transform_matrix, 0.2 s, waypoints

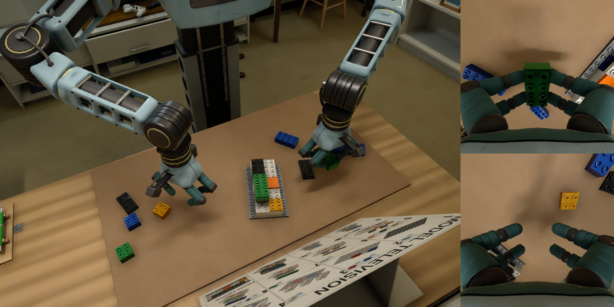R 466 -260 89, 0 0 -100, -81 -58 0, 37, tips 19 -27 111, 19 27 111, -19 27 111, -19 -27 111. L 505 92 72, 1 1 -100, 7 -100 -1, 25, tips 19 20 107, 19 -21 108, -19 -21 109, -19 20 108. Base. Camera 879 -294 682, -62 22 -75, 39 92 -5
right matrix: 0.585 -0.811 0.004 0.466 -0.811 -0.585 -0.005 -0.260 0.006 0.000 -1.000 0.089; gripper: 0.037; thumb: 0.019 -0.027 0.111; index: 0.019 0.027 0.111; middle: -0.019 0.027 0.111; ring: -0.019 -0.027 0.111
left matrix: 0.998 0.068 0.005 0.505 0.068 -0.998 0.007 0.092 0.006 -0.007 -1.000 0.072; gripper: 0.025; thumb: 0.019 0.020 0.107; index: 0.019 -0.021 0.108; middle: -0.019 -0.021 0.109; ring: -0.019 0.020 0.108
base: 0.000 0.000 0.000

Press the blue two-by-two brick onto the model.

right matrix: 0.244 -0.970 0.002 0.437 -0.970 -0.244 -0.001 -0.368 0.001 -0.002 -1.000 0.050; index: 0.019 0.027 0.112; middle: -0.019 0.026 0.111
left matrix: 0.968 -0.253 -0.001 0.460 -0.253 -0.968 0.006 -0.031 -0.002 -0.005 -1.000 0.098; gripper: 0.010; thumb: 0.019 0.007 0.098; index: 0.019 -0.001 0.092; middle: -0.019 0.000 0.091; ring: -0.019 0.000 0.091
